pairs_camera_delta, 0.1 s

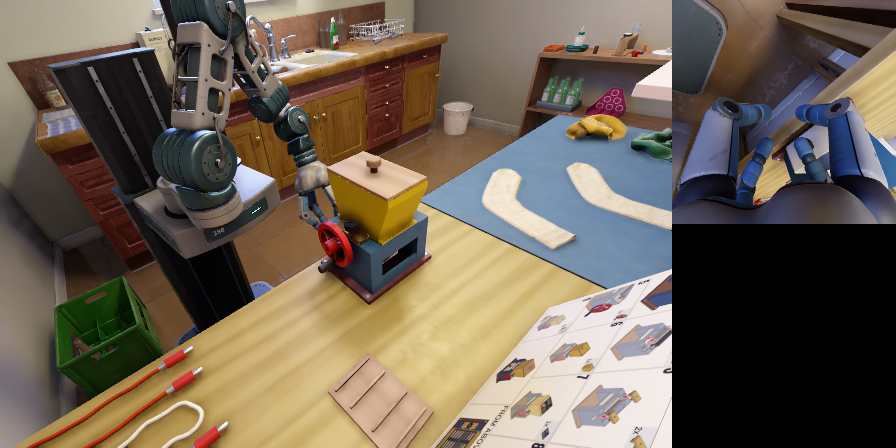R -13 -9 833, 37 90 22, 51 0 -86, 50, tips 0 -35 157, 34 0 157, 0 34 157, -34 0 157. Base. Camera 524, -10 -80 -60

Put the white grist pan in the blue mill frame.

position x=+14 y=+9 z=-14 rotation rx=+0.1 ry=+0.0 rz=-0.1 grip=+1 thumb thumb_x=+0 thumb_y=+0 thumb_z=+0 index index_x=+0 index_y=+0 index_z=+0 middle middle_x=+0 middle_y=+1 middle_z=+0 ring ring_x=+0 ring_y=+0 ring_z=+0 | base forward=+0 left=+0 turn_left=+0.0
